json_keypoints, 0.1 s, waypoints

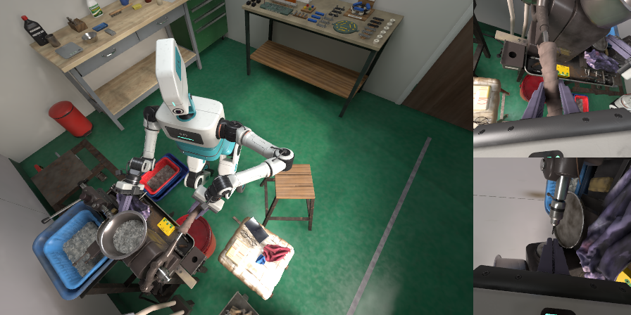R 611 -135 229, 91 -1 -40, -40 12 -91, 2. L 491 189 228, 38 -52 -77, -17 -85 50, 30. Base. Camera 673 532 1175, -47 -22 -85, -32 95 -7
{"right": {"points": [501.5, -133.6, 277.5, 615.6, -136.5, 238.8, 606.9, -133.9, 219.2]}, "left": {"points": [445.8, 250.9, 319.9, 487.3, 167.2, 240.5, 495.6, 210.0, 215.6]}, "base": [0.0, 0.0, 0.000]}

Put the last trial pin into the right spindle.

{"right": {"points": [504.4, -137.8, 276.8, 618.3, -141.1, 237.7, 610.4, -138.2, 219.5]}, "left": {"points": [446.0, 249.2, 320.4, 488.0, 170.0, 238.1, 494.3, 204.0, 218.3]}, "base": [-0.1, 0.0, 0.000]}
